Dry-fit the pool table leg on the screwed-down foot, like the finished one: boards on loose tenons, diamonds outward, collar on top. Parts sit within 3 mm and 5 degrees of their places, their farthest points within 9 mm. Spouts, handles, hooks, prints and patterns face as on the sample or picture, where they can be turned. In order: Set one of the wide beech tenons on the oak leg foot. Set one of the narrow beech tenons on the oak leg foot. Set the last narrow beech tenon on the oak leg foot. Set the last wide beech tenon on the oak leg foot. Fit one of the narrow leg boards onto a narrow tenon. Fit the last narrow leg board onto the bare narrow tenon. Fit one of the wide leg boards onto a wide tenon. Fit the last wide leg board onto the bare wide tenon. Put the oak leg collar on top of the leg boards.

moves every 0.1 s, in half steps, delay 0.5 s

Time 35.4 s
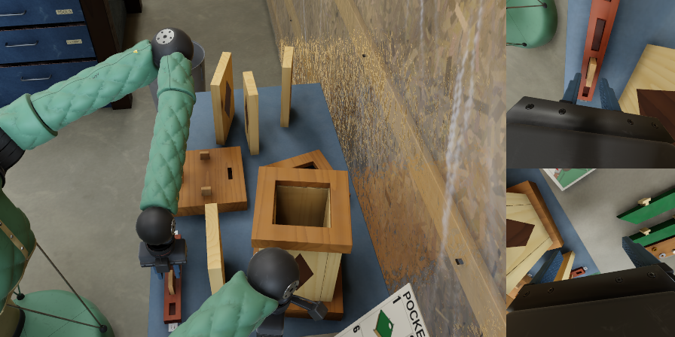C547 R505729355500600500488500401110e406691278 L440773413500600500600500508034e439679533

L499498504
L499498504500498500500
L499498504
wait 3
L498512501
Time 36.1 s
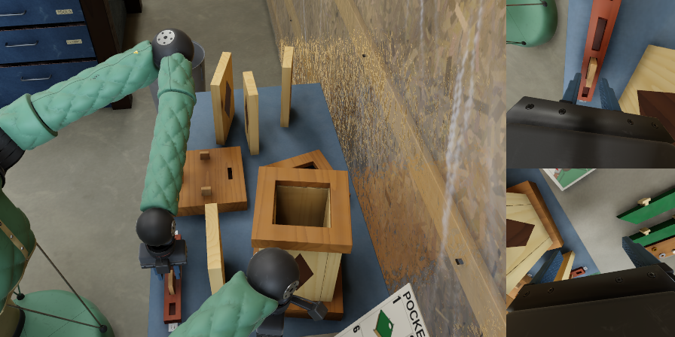C547 R505729355500600500488500401110e406691278 L440774413500600500600500509034e439679533

L498528501
L498532499
L498526499500500500466e509518490
L498514501
L498506501
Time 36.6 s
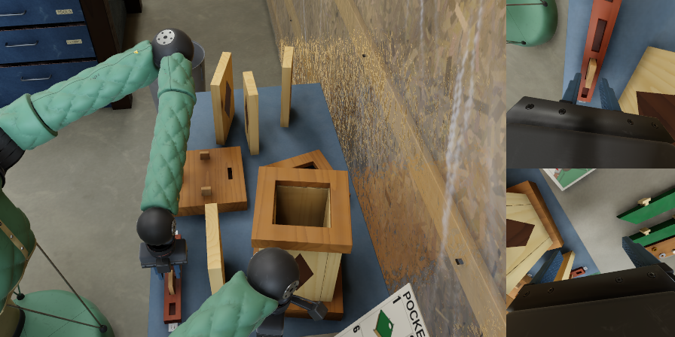C547 R505729355500600500488500401110e406691278 L441774414500600500600500510034e439679533

hold
hold
hold
hold
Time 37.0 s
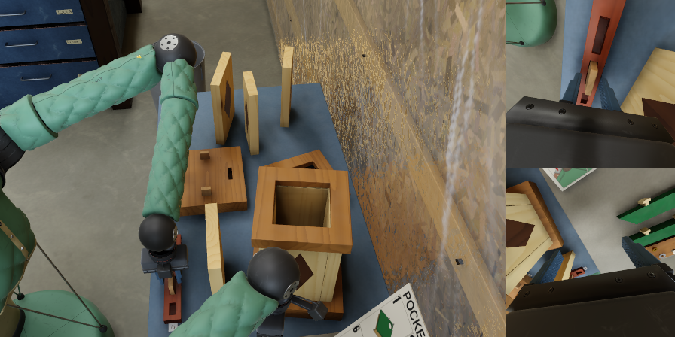C547 R505729355500600500488500401110e406691278 L441780414499600500599501510033e440682532

hold
L498482501
L498462506
L502444528498502499500
L504438556e467482561
L508446582e455490585
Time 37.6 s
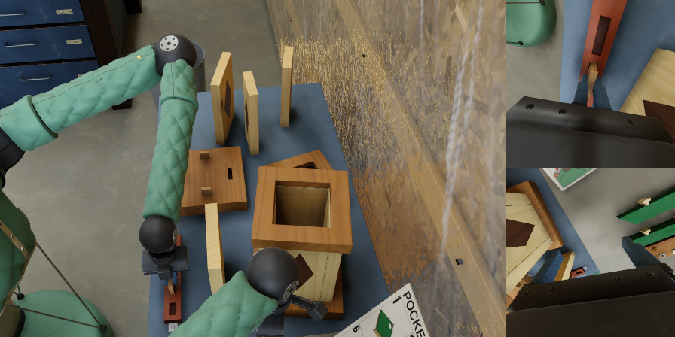C547 R505729355500600500488500401110e406691278 L440781414500600500600500510011e440682532

L512462598e449502591
L516476605502500501500e446514594
L520478606e443516591
L524480606e440520588
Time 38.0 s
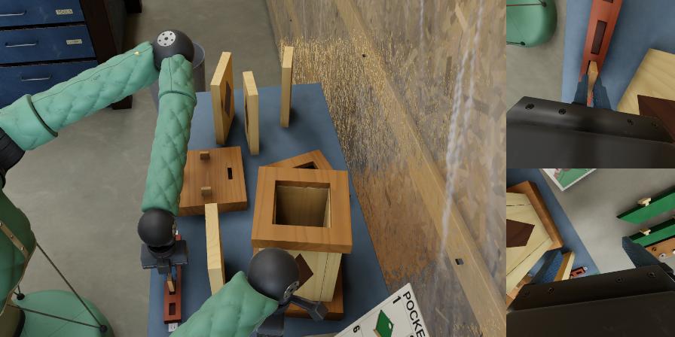C547 R505729355500600500488500401110e406691278 L441775416500600500600500509011e438680536

L528478601e441518578
L533476598
L537474597
L542478596e450524556
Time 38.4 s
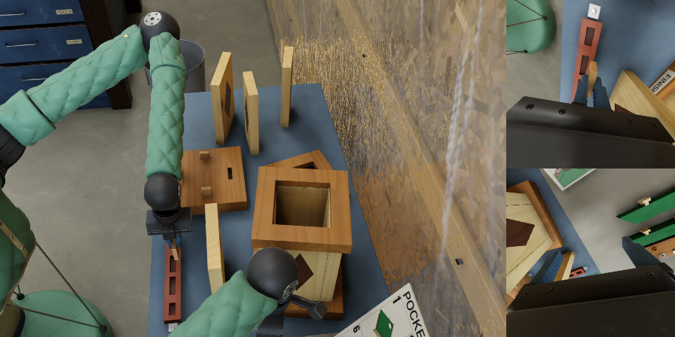C547 R505729356500600500488500401110e406691278 L444766435500600499600500509011e426678556

L545482593e454520547
L547486592e458520542
L547492592e465524533
L549498594502498499500e468526530
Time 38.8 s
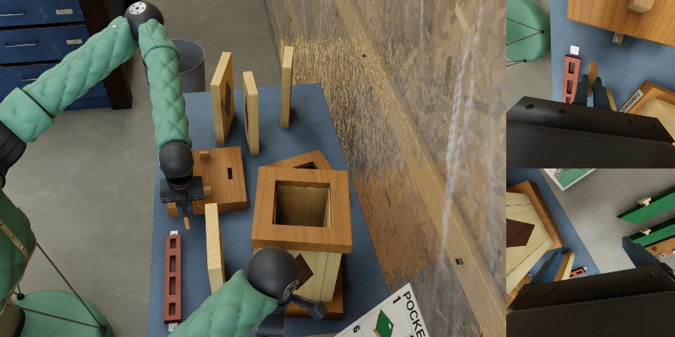C547 R505728356500600500488500401110e406691278 L450762458500600499600500509011e411682576

L549508592e473526525
L547518585e479524521
L543526580e488524513
L531532562e493520508
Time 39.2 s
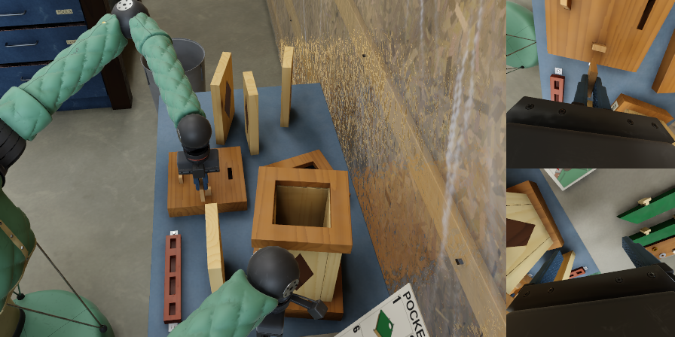C547 R505729356500600500488500401110e406691278 L460758479499600499600501509011e399687588

L521534542
L512530522
L503522509
L500510500
